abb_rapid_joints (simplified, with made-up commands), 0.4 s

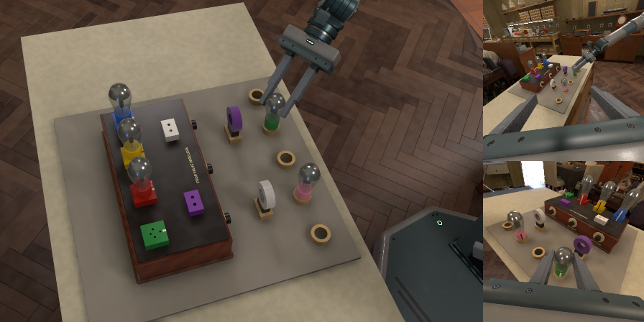R joints 34 99 -53 127 -118 18 26, 549 -447 96, 75 32 -57, 39 -92 0, 43. L joints 58 32 -24 137 -96 79 16, 485 29 303, 29 -86 -42, -95 -32 0, 128. Torso joints 659. Camera 1045 123 949, -34 -46 -82, -86 51 8
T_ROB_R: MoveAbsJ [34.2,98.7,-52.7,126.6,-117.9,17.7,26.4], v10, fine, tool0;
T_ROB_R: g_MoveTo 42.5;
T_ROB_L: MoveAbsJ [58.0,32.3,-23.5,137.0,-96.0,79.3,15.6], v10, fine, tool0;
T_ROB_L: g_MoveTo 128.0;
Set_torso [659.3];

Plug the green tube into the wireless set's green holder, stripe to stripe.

T_ROB_R: MoveAbsJ [35.8,98.3,-47.0,127.5,-112.7,24.3,25.7], v80, fine, tool0;
T_ROB_R: g_MoveTo 32.5;
